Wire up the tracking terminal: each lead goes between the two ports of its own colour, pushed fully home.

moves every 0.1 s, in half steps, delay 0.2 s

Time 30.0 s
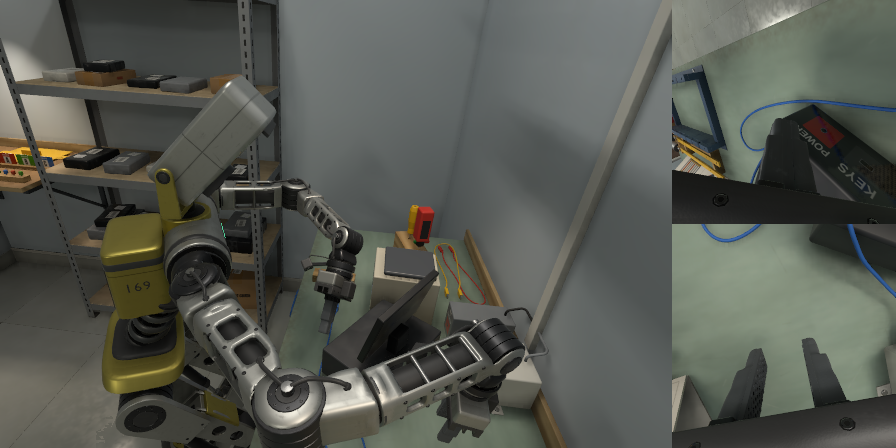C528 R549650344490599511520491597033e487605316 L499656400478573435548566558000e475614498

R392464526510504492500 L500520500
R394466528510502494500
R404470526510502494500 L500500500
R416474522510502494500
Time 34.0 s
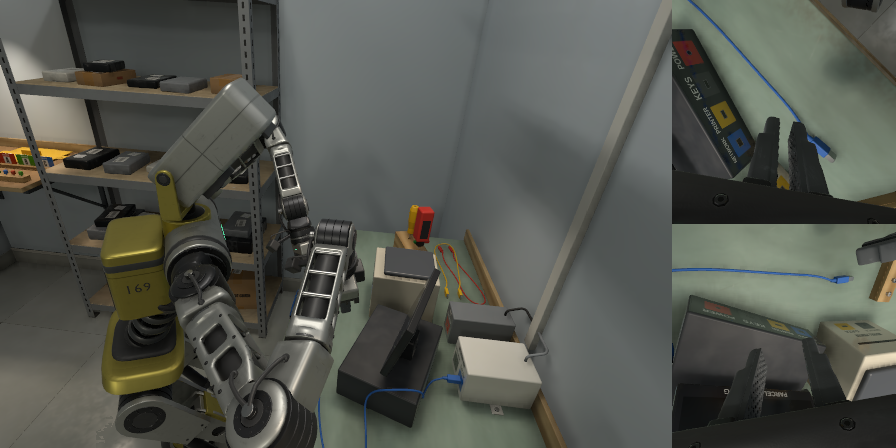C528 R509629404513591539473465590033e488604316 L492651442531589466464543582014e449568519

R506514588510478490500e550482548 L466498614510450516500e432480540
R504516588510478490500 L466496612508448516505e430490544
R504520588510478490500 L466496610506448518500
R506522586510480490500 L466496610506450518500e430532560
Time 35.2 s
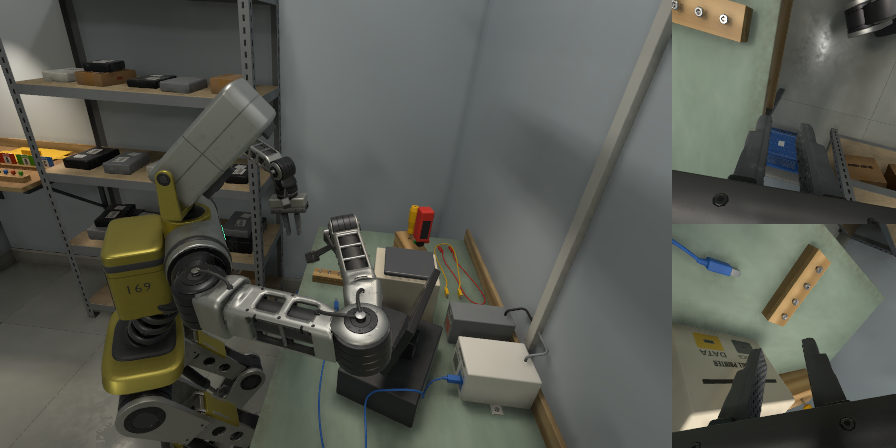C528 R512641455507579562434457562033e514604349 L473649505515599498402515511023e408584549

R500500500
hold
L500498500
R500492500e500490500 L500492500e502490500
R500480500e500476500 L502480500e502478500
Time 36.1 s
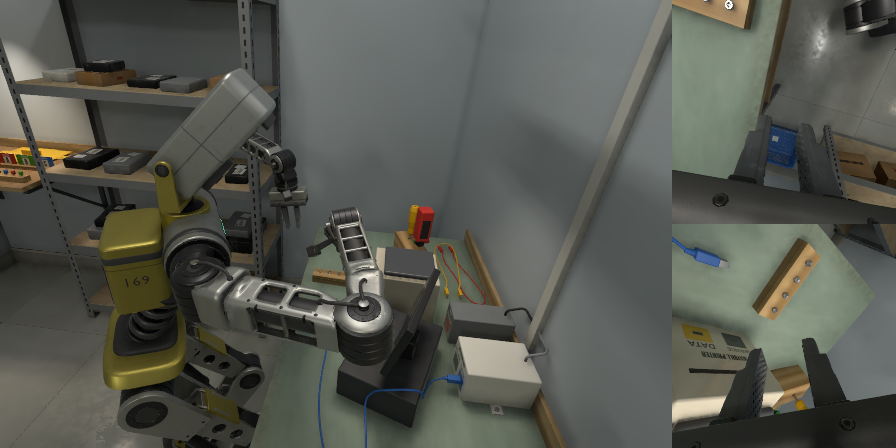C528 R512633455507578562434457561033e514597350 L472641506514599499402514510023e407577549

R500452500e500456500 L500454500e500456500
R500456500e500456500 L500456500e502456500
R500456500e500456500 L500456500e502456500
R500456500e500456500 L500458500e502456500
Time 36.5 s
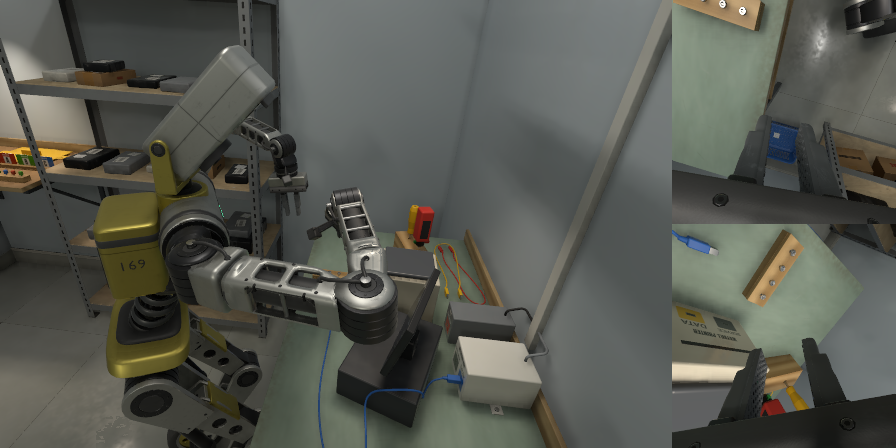C528 R512622455507578562434457561033e514587350 L472630506514599499402514510023e407567549

R500456500e500456500 L500456500e500454500
R500456500e500456500 L500456500e500454500
R498462500e500458500 L500462500e502456500
R500474500e500466498 L500474500e504464500
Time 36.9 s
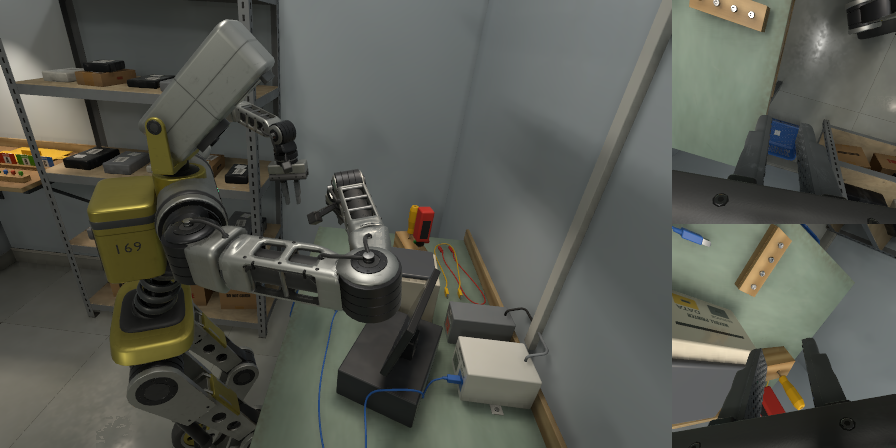C528 R512613455507578562434457561033e514577350 L472620506514599499402514510023e407557549

hold
L500498500
hold
hold
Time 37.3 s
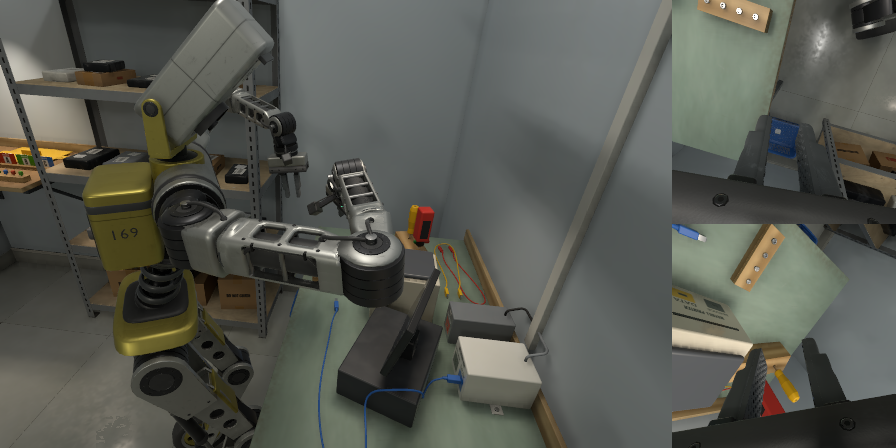C528 R512609455507578562434457561033e514572349 L472617505514599499402514510023e407552549

hold
hold
B500500498
B500500493
B500500487
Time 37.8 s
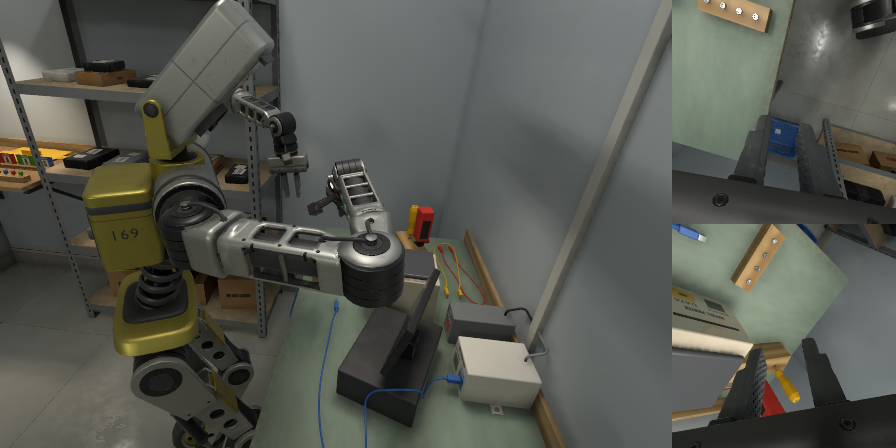C528 R512609455507578562434457561033e514573349 L472617505514599499402514510023e407552549

B500500482
B500500477
R500500498 B500500472
B500500467
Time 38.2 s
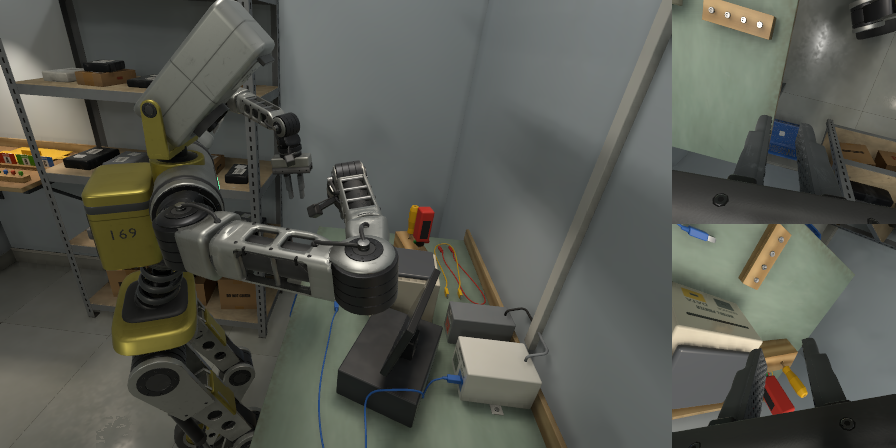C528 R514609450510578561437457565033e510573344 L477617502514599498402515515023e414552549

B500500462
B500500457
L502500498 B500500453
B500500448
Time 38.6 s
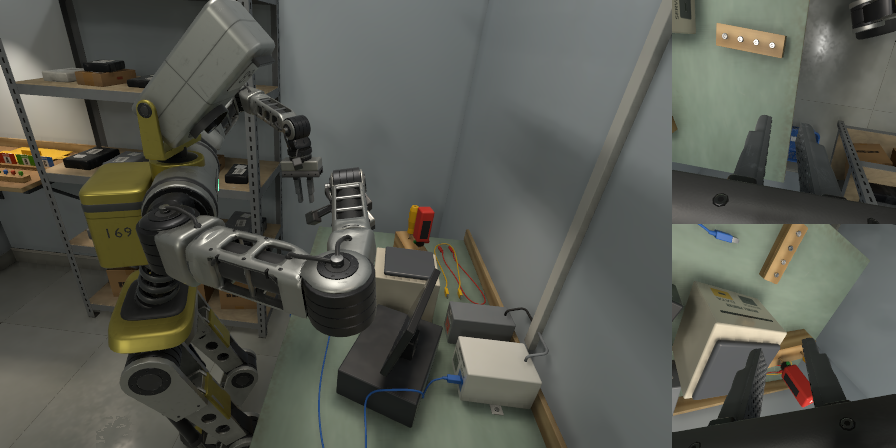C528 R516609438517578560445457572033e500573333 L485617494514599496405514526023e428552548

B500500444
B500500440
B500500437
R499498498 B500500433
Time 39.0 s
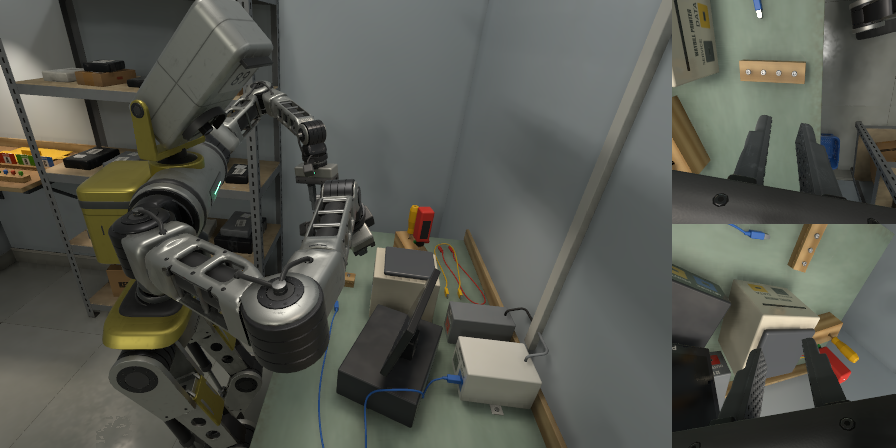C528 R517609420527578556458457580033e483573320 L496617481513599494410514542023e449552543

B500500430
B500500427
R500500500 B500500424
B500500422
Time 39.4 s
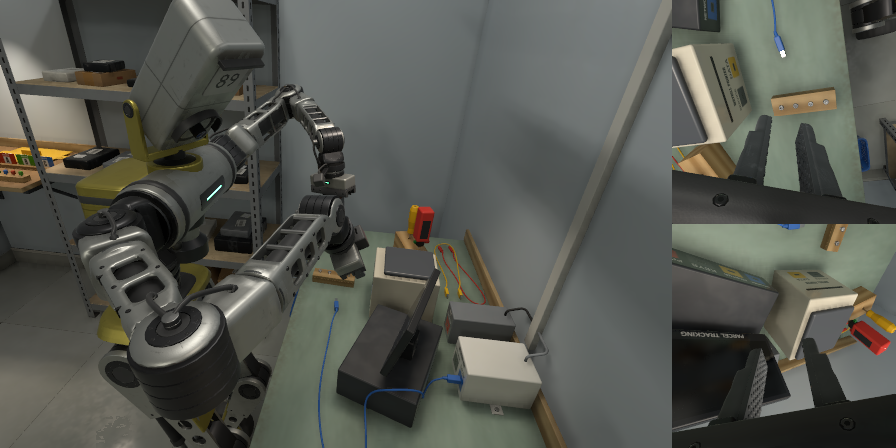C528 R514609398538578549476457587033e460573307 L507617461512599491421514560023e474552532

B500500420
B500500418
B500500416
B500500416
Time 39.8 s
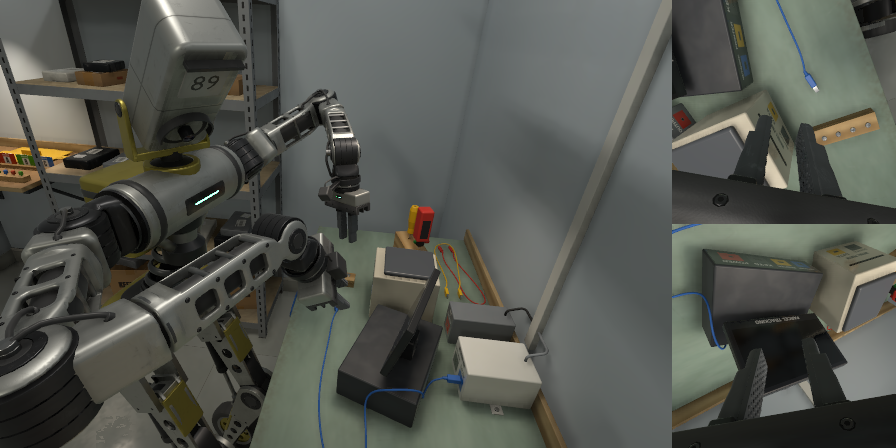C528 R506609377548578540495457590033e438573300 L513617440509599489436514575023e493552519

B500500415
B500500415
B500500415
B500500415
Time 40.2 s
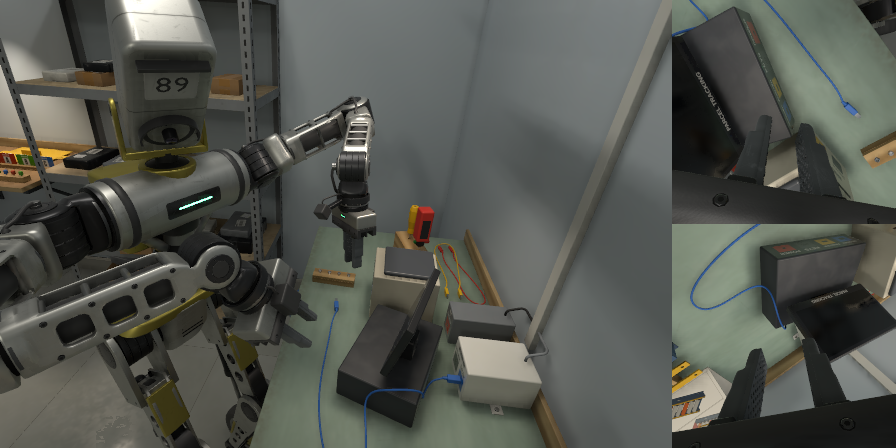C528 R489609351557578525521457588033e397573298 L513617410506599487460514591023e519552488

B500500415
B500500416
B500500418
B500500420
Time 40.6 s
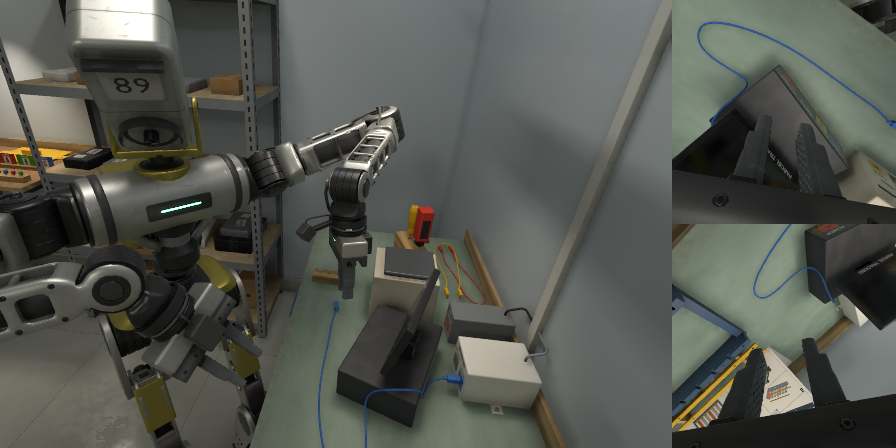C528 R467609334562578509543457580033e365573306 L507617385502599486485514598023e533552458

B500500422
B500500424
B500500426
B500500429
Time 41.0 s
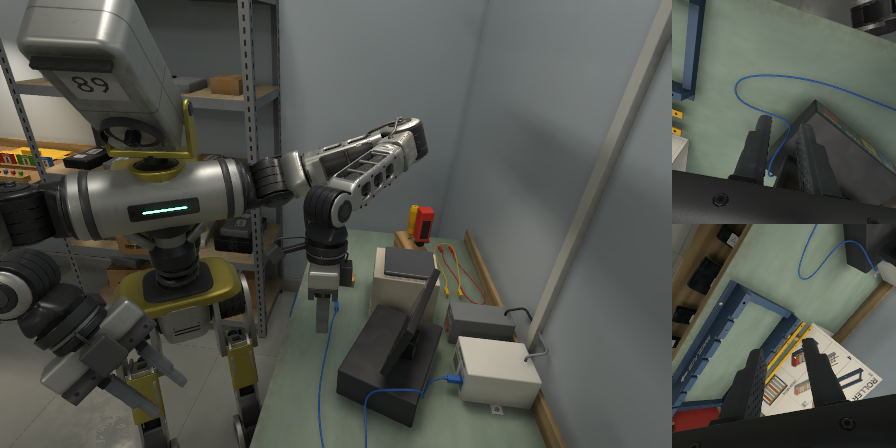C528 R444609323562578494561457567033e339573321 L495617363499599486509514599023e537552429

B500500432
B500500436
B500500440
B500500444
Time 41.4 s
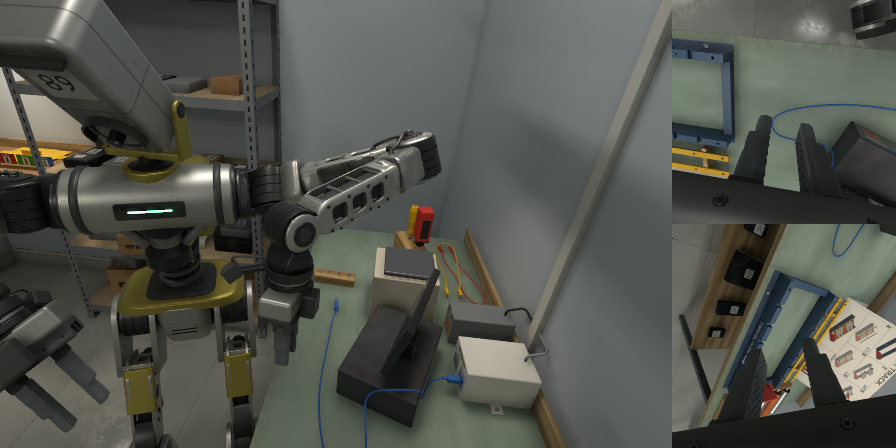C528 R425609319560578483572457555033e323573334 L482617349496599486527514595023e537552408

B500500447
B500500452
B500500457
R502500499 B500500461
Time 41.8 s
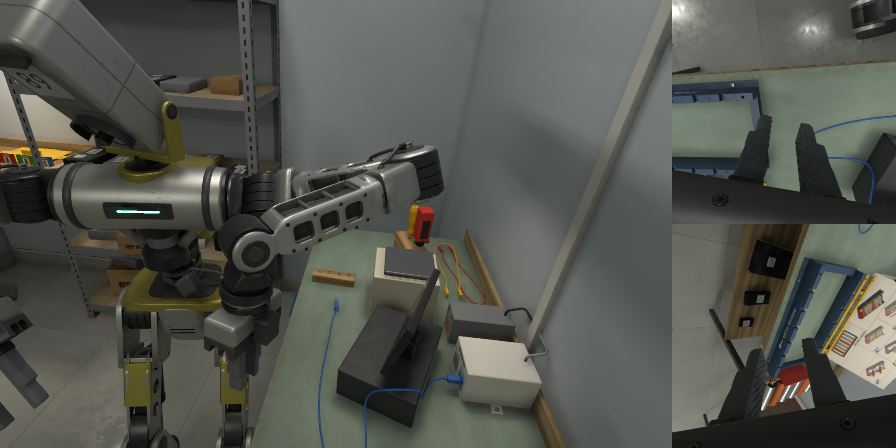C528 R406609318556578472581457540033e306573355 L467617337494599487544514588023e531552382

B500500466
B500500471
L503500501 B500500476
B500500481
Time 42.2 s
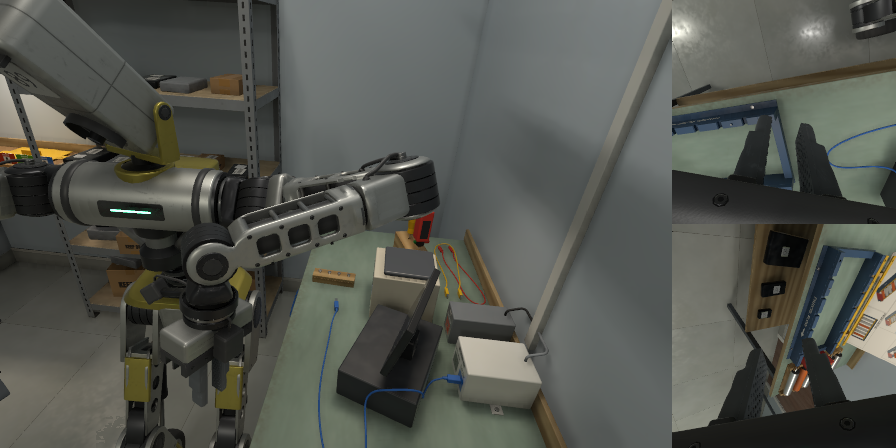C528 R395609319552578466585457531033e300573366 L458617332492599488554514583023e526552370

B500500487
R503500501 B500500492
B499500497
B493500500
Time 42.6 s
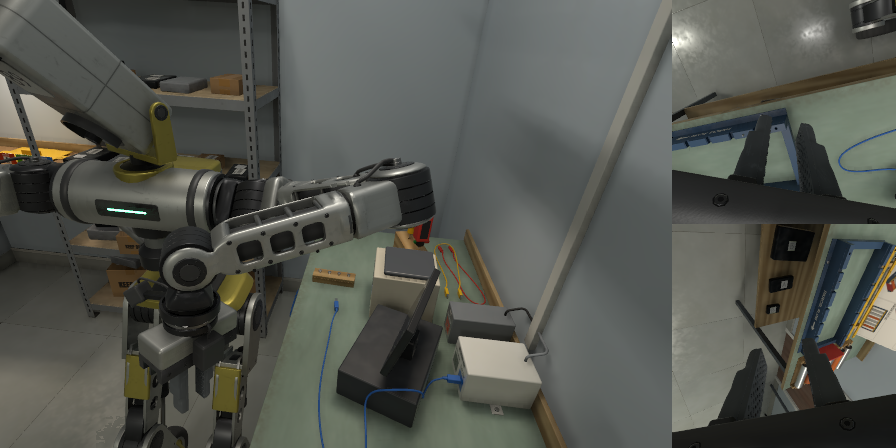C528 R390609320551578464586457527033e297573371 L454617330492599488557514581023e524552365

R500500500 B483500500
B471500499
B460500499
B451500500
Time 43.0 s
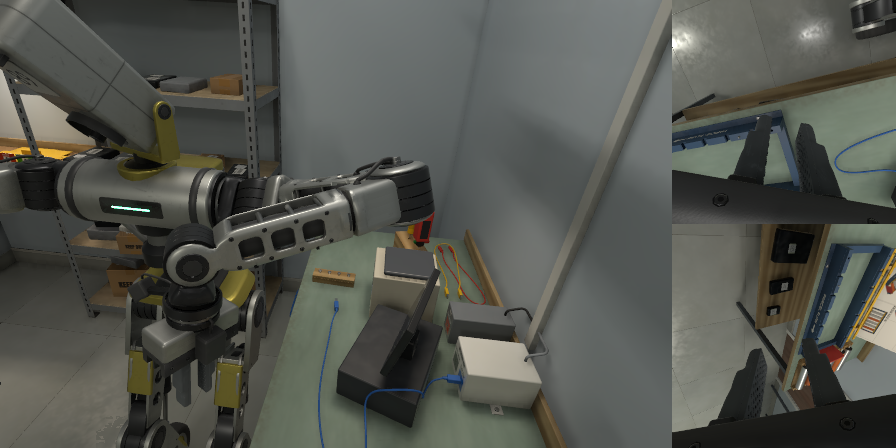C528 R391609327551578464586457527033e298573378 L454617336492599488557514581023e524552372

B444500500
B439500499
B436500499
B436500499
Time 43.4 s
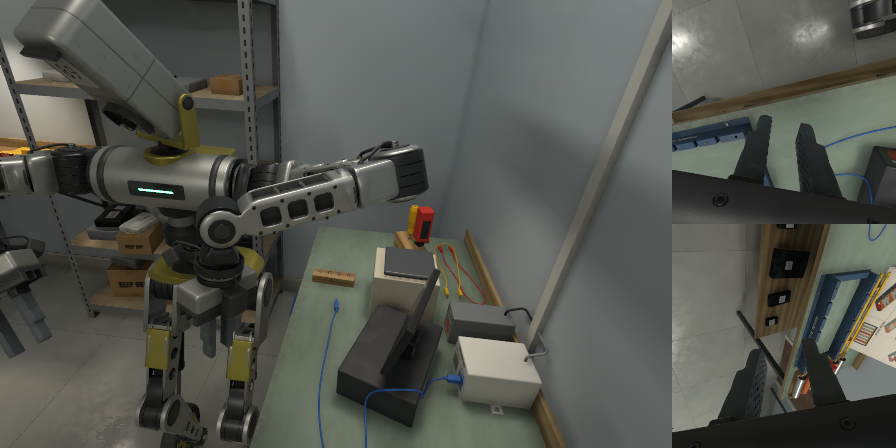C528 R394609351550578464586457527033e301573402 L457617360492599488557514581023e527552395

B437500499
B440500499
B445500499
B453500500
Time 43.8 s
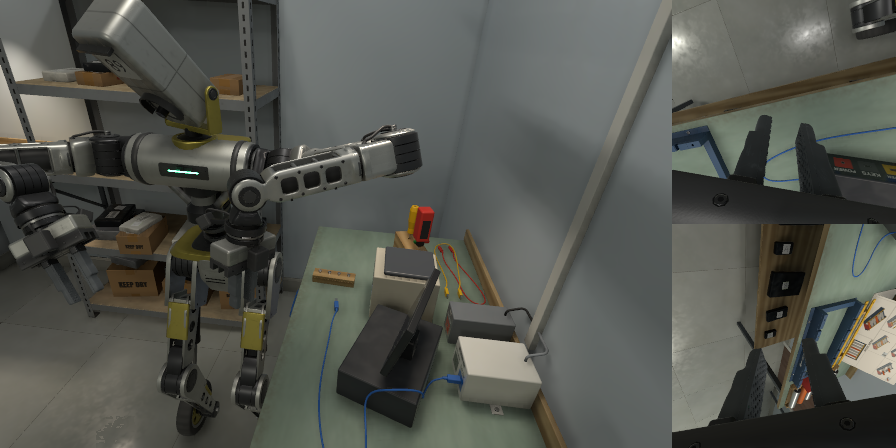C528 R397609379550578463586457527033e305573430 L461617388492599488558515580023e531552423

B462500500
B472500500
B483500499
B493500500
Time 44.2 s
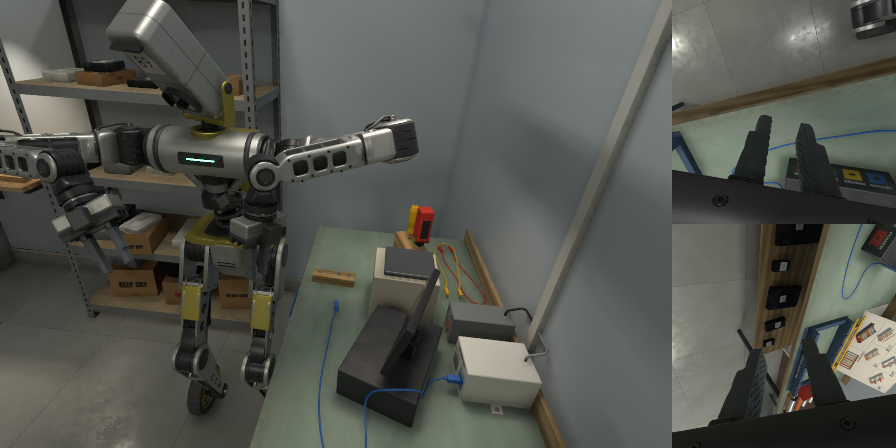C528 R400609396550578463586457527033e307573447 L463617405492599488558515580023e533552440

B500500505
B502500510
B501500508
B500500504
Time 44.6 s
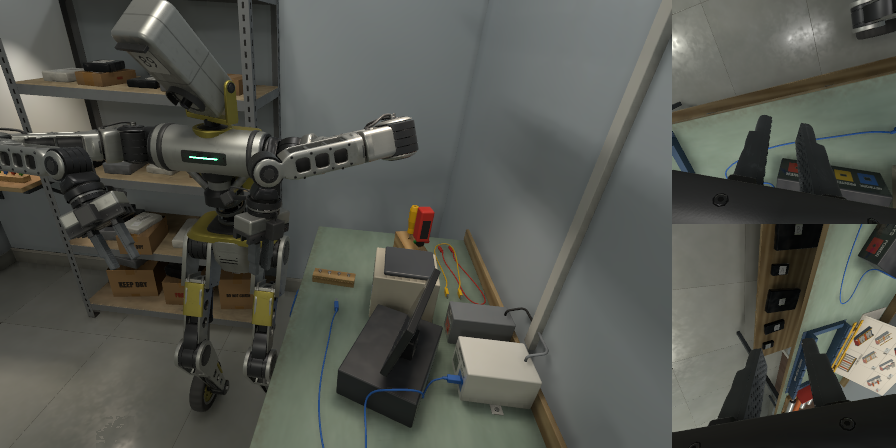C528 R401609397551578464586457528033e308573447 L464617407492599488557515581023e534552443

hold
B500500503
B500500505
B500500506
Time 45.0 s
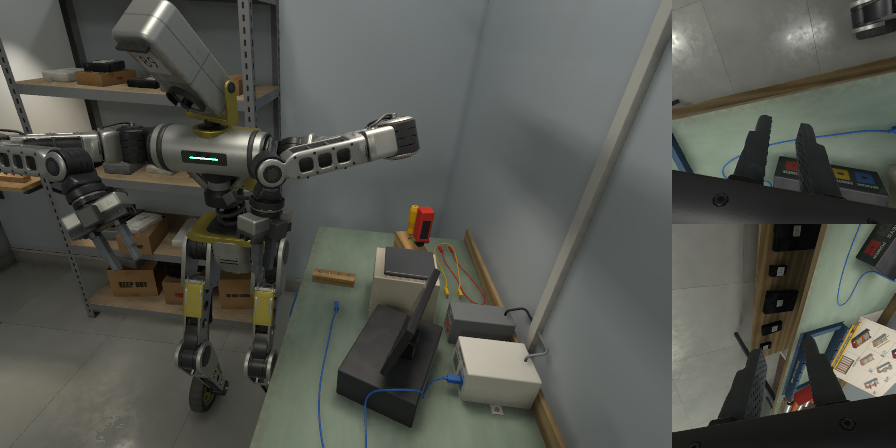C528 R402609397551578464586457529033e308573446 L465617407492599488556514582023e534552444

B501500507
B501500509
B501500511
B501500512
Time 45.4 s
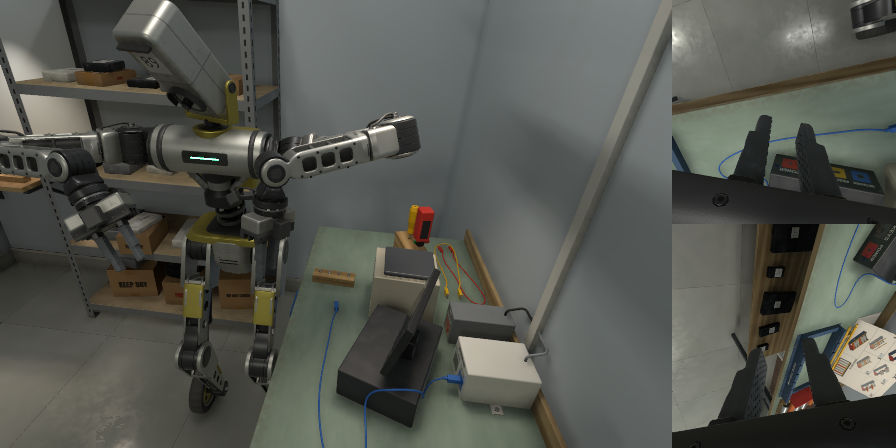C528 R404609396552578466585457531033e310573443 L467617408492599488554514583023e536552446

B501500512
B501500513
B502500515
B502500516
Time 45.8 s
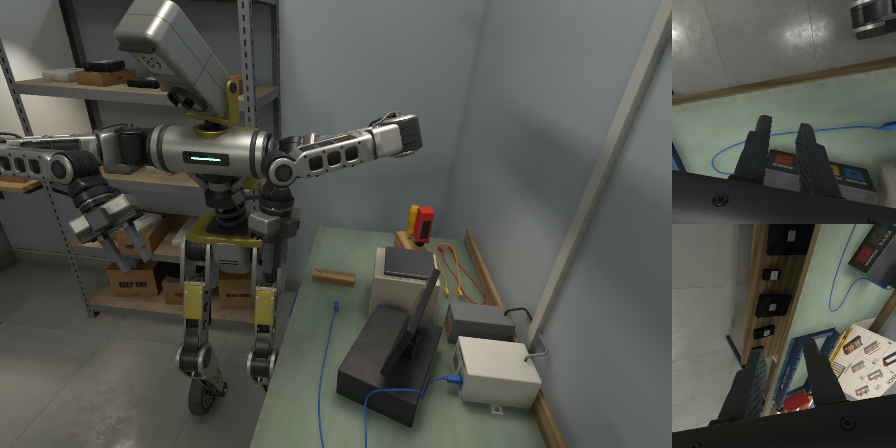C528 R408609395553578468584457534033e312573438 L471617409493599487551514585023e538552450

B502500516
B501500516
B501500517
B502500517
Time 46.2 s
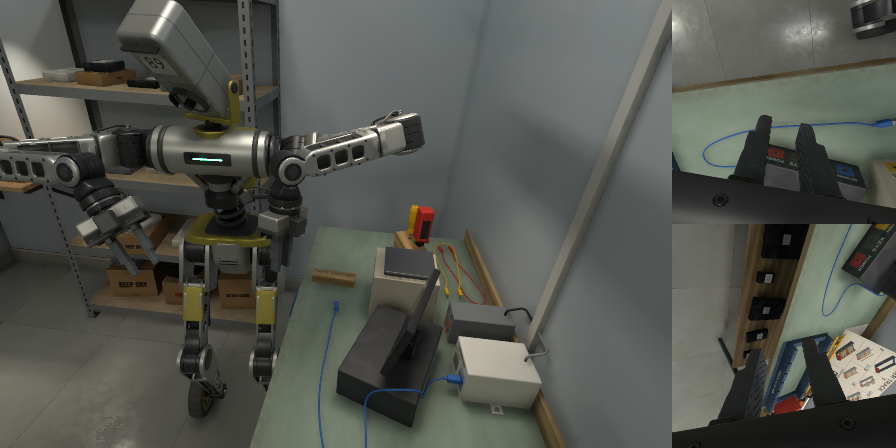C528 R413609394555578470582457538033e314573433 L475617411493599487547514587023e539552454

B502500517
B502500518
B502500518
B502500517
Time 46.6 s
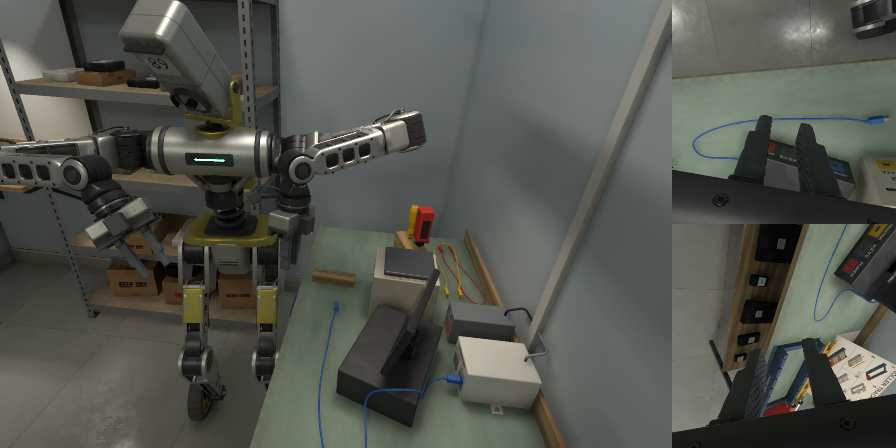C528 R418609393556578473580457542033e318573427 L479617413494599487542514589023e542552459

B501500516
B501500516
B502500516
B502500515
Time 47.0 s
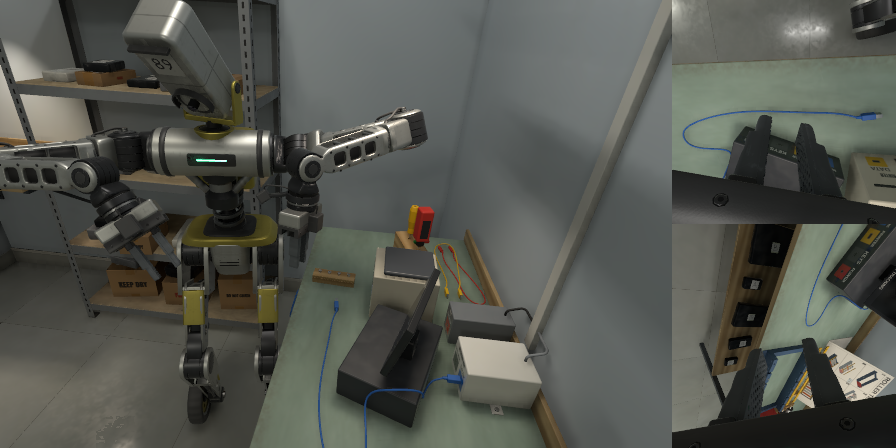C528 R425609392558578476577457547033e323573420 L484617416495599486537515592023e544552466

B501500514
B501500513
B501500512
B501500511
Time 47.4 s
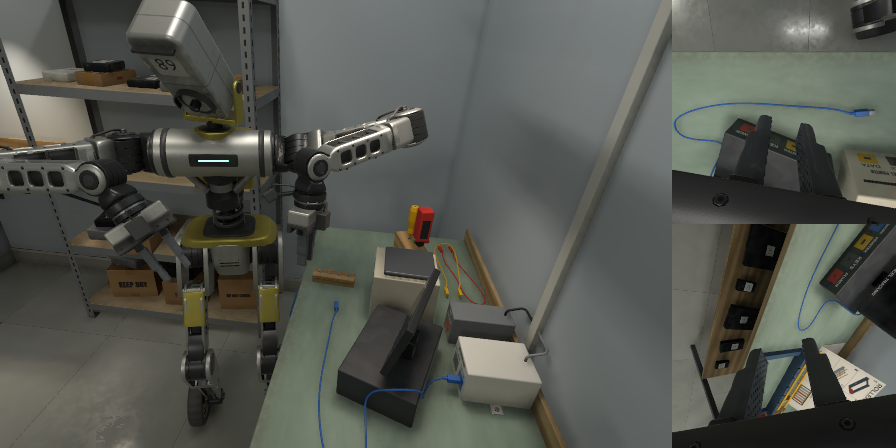C528 R429609392559578479575457550033e326573415 L488617418495599486533515593023e545552471

B501501510
B501501508
B501501507
B500500493
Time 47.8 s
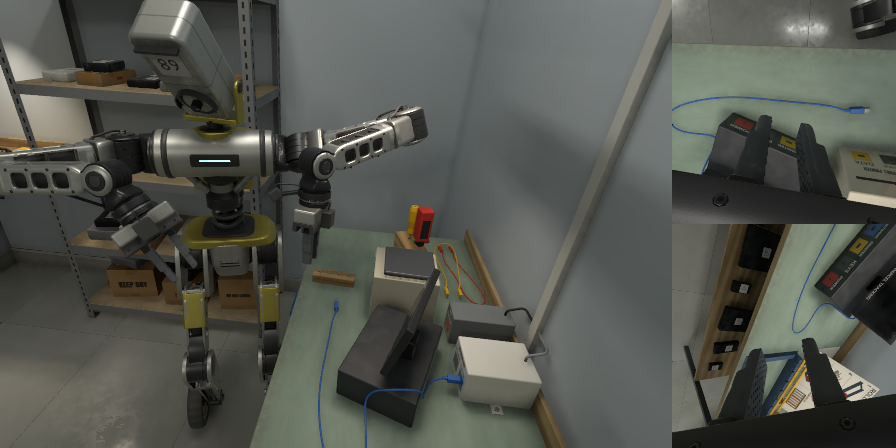C528 R432609391559578480574457552033e328573412 L490617419496599486531515594023e546552473

B499500480
B499500480
hold
hold
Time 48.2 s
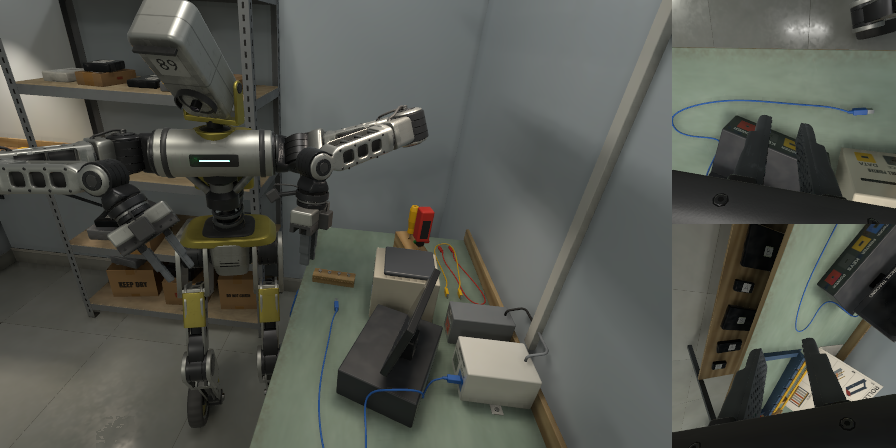C528 R428609391558578478576457549033e325573415 L487617417495599486534514593023e545552470

hold
hold
hold
hold
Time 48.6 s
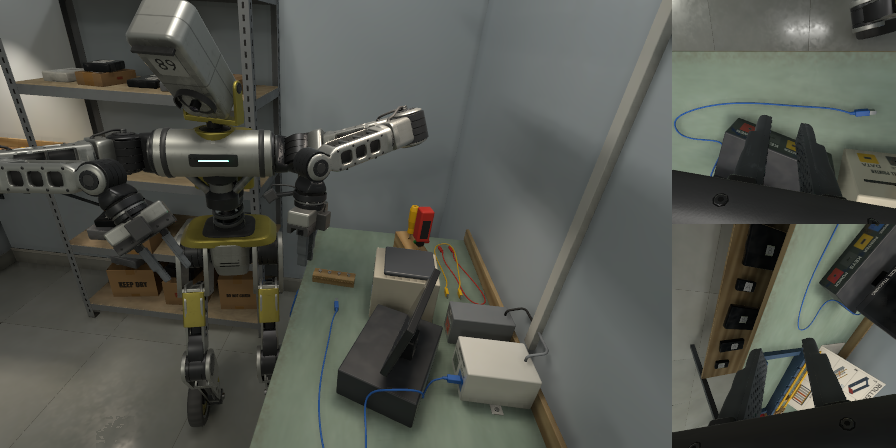C528 R428609391558578478576457549033e325573415 L487617417495599486534514593023e545552470

hold
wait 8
B500500497
B500500493
B499500491
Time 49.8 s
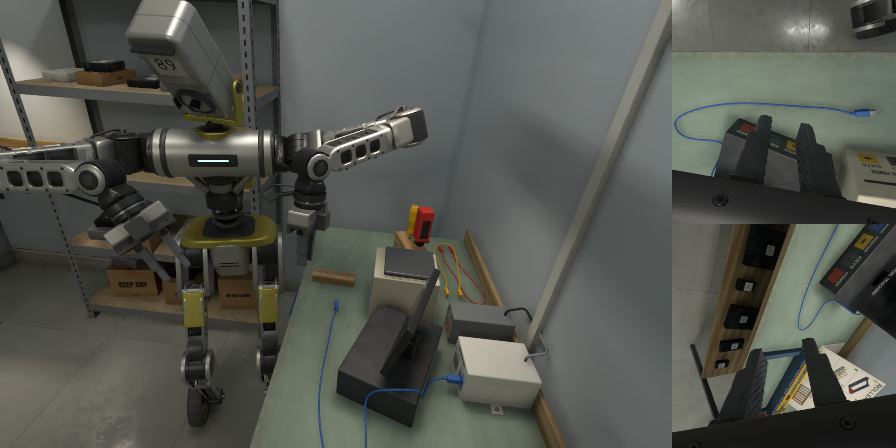C528 R428609391558578478576457549033e325573416 L487617417495599486534515593023e545552469

B499500493
B500500503
B500500515
B499500528
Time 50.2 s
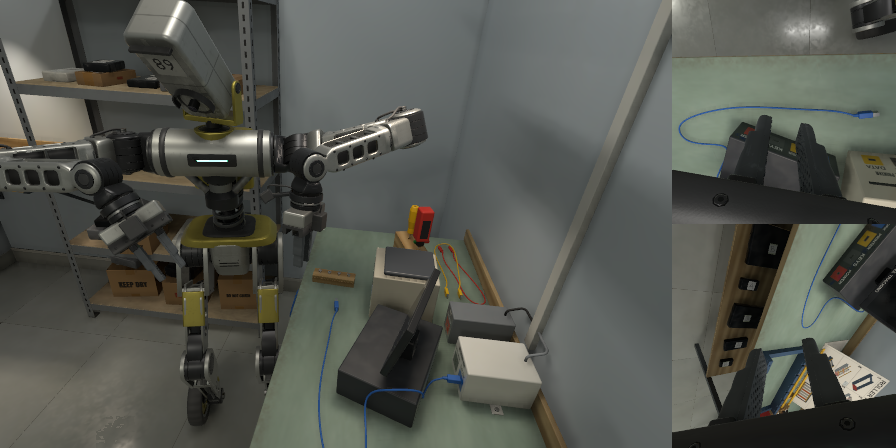C528 R426609391558578477577457548033e324573417 L485617416495599486536514592023e544552468

R502500501 B498500541
L502500501 B498500553
L502500502 B497500562
R502500500 B496500567
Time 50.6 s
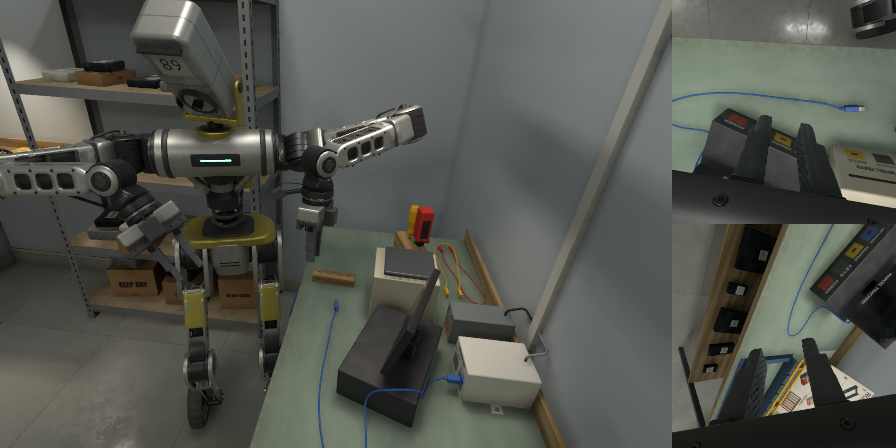C528 R439609393560578484570457557033e334573407 L494617425497599486524514596023e547552483

B496500567
B497499563
B498499554
B498500541
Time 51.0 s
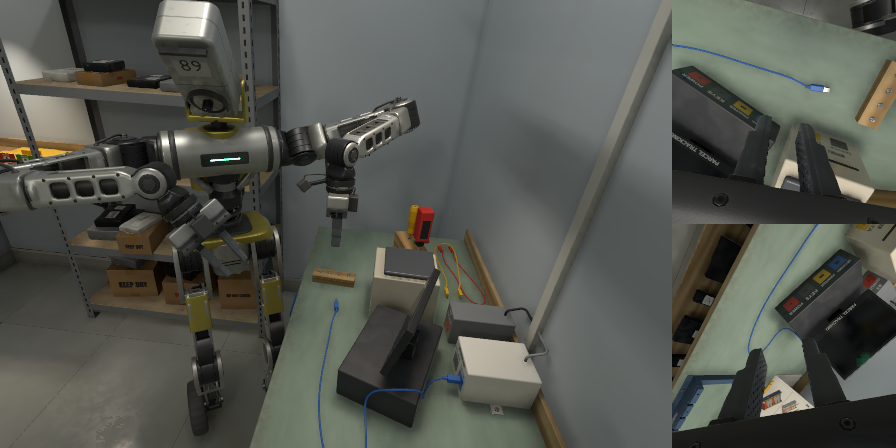C528 R457609399562578495559457568033e349573395 L506617441499599485507515599023e547553504

R498500500 B499500525
R498500500
R496500497 L498500498
hold
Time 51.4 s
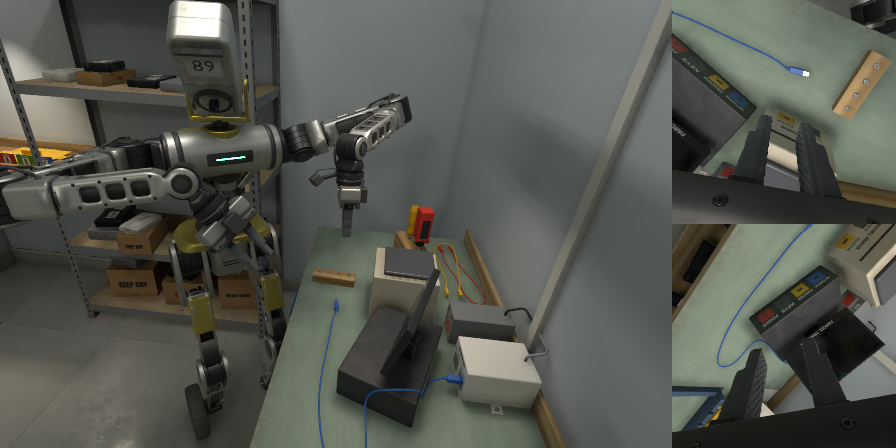C528 R467609404562578502551457574033e362573388 L511617451501599485496515599023e545553521

hold
L500500500
hold
hold
